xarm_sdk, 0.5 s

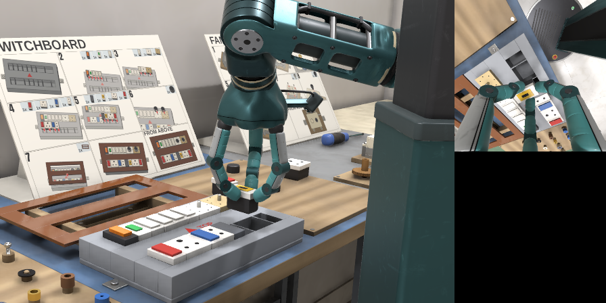R 156 205 85, 1 -1 -100, -96 28 -1, 22, tips 0 -19 151, 16 9 151, -17 10 151. Base. Camera -674 335 340, 97 -11 -23, -11 -99 4
arm.set_servo_cartesian([156.0, 205.0, 84.8, -179.3, -0.1, -106.2])
arm.set_gripper_position(125)
arm.move_thumb(0.0, -19.4, 151.4)
arm.move_index(15.5, 9.0, 150.8)
arm.move_middle(-17.4, 10.1, 151.4)
base.move(0.0, 0.0, 0.0)

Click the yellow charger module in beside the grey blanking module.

arm.set_servo_cartesian([142.6, 212.3, 78.4, -180.3, -0.4, -105.6])
arm.set_gripper_position(42)
arm.move_thumb(0.0, -12.4, 148.4)
arm.move_index(9.5, 5.0, 147.7)
arm.move_middle(-8.5, 2.1, 146.4)
base.move(0.2, -0.1, 0.0)
